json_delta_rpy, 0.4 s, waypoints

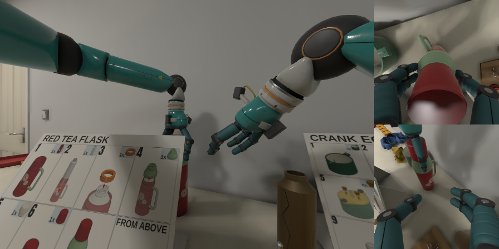R 477 195 231, 24 71 -66, 95 -32 1, 56, tips 0 -38 146, 12 35 146, -12 35 147. L 477 370 190, 0 -1 -100, 2 -100 1, 68, tips 0 43 145, 12 -42 146, -12 -42 146. Base. Head 41 0. Camera 176 59 291, 75 66 0, 66 -75 0

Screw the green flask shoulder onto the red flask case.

{"right": {"position": {"x": 18.2, "y": -46.6, "z": 22.3}, "rotation": {"roll": -16.7, "pitch": 5.7, "yaw": -0.9}, "grip": 0.41, "thumb": {"thumb_x": 0.0, "thumb_y": 2.6, "thumb_z": 0.0}, "index": {"index_x": 0.0, "index_y": 0.1, "index_z": -0.1}, "middle": {"middle_x": 0.0, "middle_y": -0.7, "middle_z": 0.0}}, "left": {"position": {"x": 0.1, "y": -0.1, "z": -1.1}, "rotation": {"roll": 0.0, "pitch": -0.1, "yaw": -15.7}, "grip": 0.43, "thumb": {"thumb_x": 0.0, "thumb_y": -29.3, "thumb_z": -6.8}, "index": {"index_x": 0.0, "index_y": 25.6, "index_z": -4.0}, "middle": {"middle_x": 0.0, "middle_y": 24.5, "middle_z": -3.9}}, "base": {"forward": 0.2, "left": 0.0, "turn_left": 0.0}, "head": {"pan": 0.0, "tilt": -0.1}}
